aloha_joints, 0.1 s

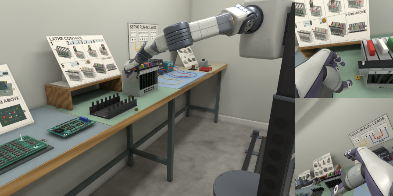R joints 124 89 -131 123 -164 -21 -44, 469 -204 1233, 2 97 -23, 95 5 32, 96, tips 15 -12 123, 21 106 124, 4 106 125, -13 107 122, -28 104 102. L joints 29 78 -44 101 39 -42 88, 576 470 969, 33 -28 -90, -75 -65 -8, 28, tips 15 -17 124, 15 -77 125, 6 -44 74, -10 -40 66, -22 -39 59. Torso joints 767. Base. Camera -468 1159 1216, 76 -58 -29, -61 -79 -1
[0.511, 1.355, -0.772, 1.762, 0.688, -0.733, 1.541, 0.30, 0.015, -0.017, 0.124, 0.015, -0.077, 0.125, 0.006, -0.044, 0.074, -0.010, -0.040, 0.066, -0.022, -0.039, 0.059, 2.160, 1.545, -2.293, 2.142, -2.861, -0.370, -0.760, 1.00, 0.015, -0.012, 0.123, 0.021, 0.106, 0.124, 0.004, 0.106, 0.125, -0.013, 0.107, 0.122, -0.028, 0.104, 0.102, 0.767, 0.000, 0.000, 0.000]

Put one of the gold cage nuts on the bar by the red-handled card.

[0.448, 1.214, -0.758, 1.630, 0.548, -0.653, 1.686, 0.30, 0.016, -0.016, 0.124, 0.015, -0.078, 0.125, 0.006, -0.043, 0.074, -0.010, -0.040, 0.065, -0.022, -0.039, 0.059, 2.160, 1.546, -2.293, 2.143, -2.863, -0.371, -0.758, 1.00, 0.015, -0.012, 0.123, 0.021, 0.106, 0.124, 0.004, 0.106, 0.125, -0.013, 0.107, 0.122, -0.028, 0.104, 0.102, 0.767, 0.000, 0.000, 0.000]
